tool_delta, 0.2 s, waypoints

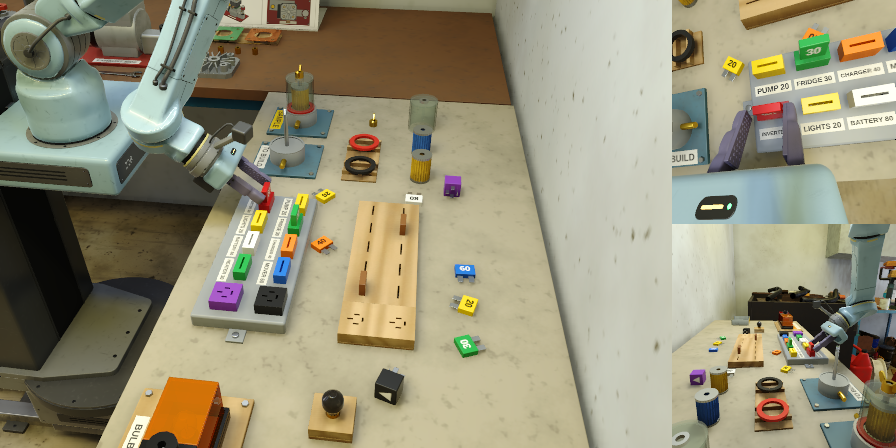R -127 565 814, 76 64 -9, -12 0 -99, 39. Camera 620, 0 61 79, 100 0 0

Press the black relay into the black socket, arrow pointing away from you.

R500500500500500500500
